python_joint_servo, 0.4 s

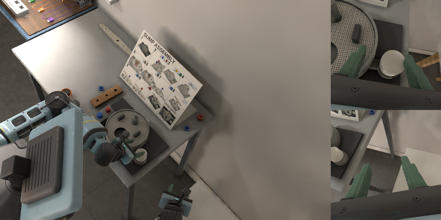R joints 109 76 -61 116 -95 58 12, 562 -325 1038, 67 37 -64, 49 -87 1, 52. L joints 117 7 -87 100 -142 93 88, 578 -51 951, 76 -3 -65, -4 -100 0, 66. Torso joints 356. Base. Camera 142 -494 2271, 43 33 -84, 74 -66 12
right.servo_j([1.903, 1.329, -1.070, 2.026, -1.650, 1.008, 0.205])
right.gripper.move(0.052)
left.servo_j([2.047, 0.125, -1.511, 1.751, -2.483, 1.620, 1.535])
left.gripper.move(0.066)
torso.move(0.356)
base.move(0.000, 0.000, 0.000)

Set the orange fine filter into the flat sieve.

right.servo_j([1.902, 1.329, -1.071, 2.027, -1.651, 1.007, 0.206])
left.servo_j([2.060, 0.464, -1.487, 2.067, -2.434, 1.525, 1.426])
left.gripper.move(0.082)
